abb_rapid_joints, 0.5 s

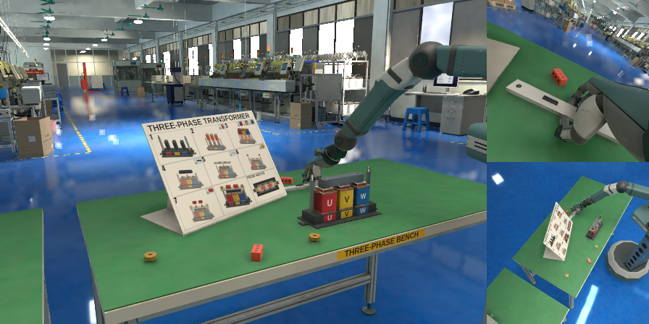R joints -43 77 63 0 26, 577 513 -4, -10 27 -96, 93 37 0, 14, tips 17 27 106, 17 66 108, 6 45 63. Torso joints 716. Base. Camera -804 656 416, 97 6 -23, 6 -100 -1
MoveAbsJ [-42.5,77.2,62.9,-0.4,26.4], vmax, fine, tool0;
g_MoveTo 13.6;
Set_thumb [17.1,26.9,105.8];
Set_index [17.3,66.2,107.7];
Set_middle [6.5,44.7,63.1];
Set_torso [715.9];
Set_base [0.0,0.0,0.0];

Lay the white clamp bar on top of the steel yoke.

MoveAbsJ [-42.5,77.3,62.7,-0.3,26.5], vmax, fine, tool0;
g_MoveTo 0.2;
Set_thumb [17.6,30.1,104.8];
Set_index [17.8,62.5,106.4];
Set_middle [6.5,44.3,63.7];
